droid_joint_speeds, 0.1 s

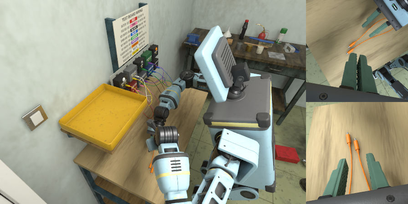R joints 110 4 -103 90 102 -34 -23, 412 198 91, -12 70 -71, 99 17 0, 31. L joints 118 87 -65 140 -74 83 -164, 352 300 276, 34 -28 -90, -64 -77 0, 4. Torso joints 428. Base. Camera 143 738 981, 34 -67 -66, -89 -46 1

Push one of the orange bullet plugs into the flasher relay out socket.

[-0.05, -0.24, -0.15, -0.29, 0.14, 0.10, -0.27, 0.72, 0.07, -0.01, 0.06, -0.02, 0.06, 0.06, 0.01, 0.94, -0.019, 0.000, 0.000, 0.00]
